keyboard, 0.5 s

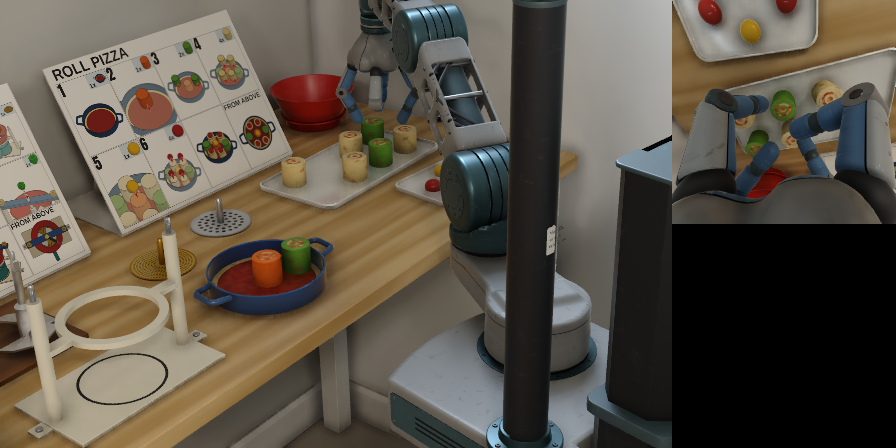R 47 710 1880, 0 100 1, -99 0 13, 59, tips 0 -39 157, 21 0 125, 0 39 157, -21 0 125. Camera 812, -2 44 90, 100 5 0

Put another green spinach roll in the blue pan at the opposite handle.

> f46 w2 x1
